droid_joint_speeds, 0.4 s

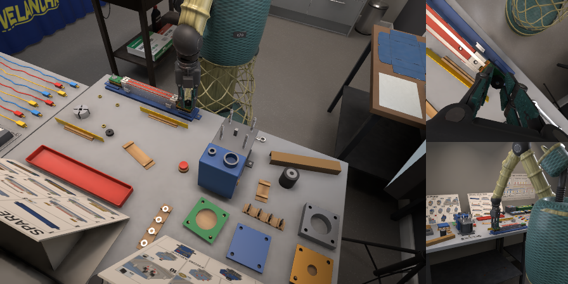R joints 155 -13 -16 130 34 -33 148, 553 -281 70, 0 0 -100, 11 99 0, 25. Torso joints 550. Base. Camera 1212 -364 668, -60 18 -78, 19 98 8

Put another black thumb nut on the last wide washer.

[0.02, -0.01, 0.00, 0.00, 0.00, -0.02, 0.00, 0.69, 0.000, 0.000, 0.000, 0.000]
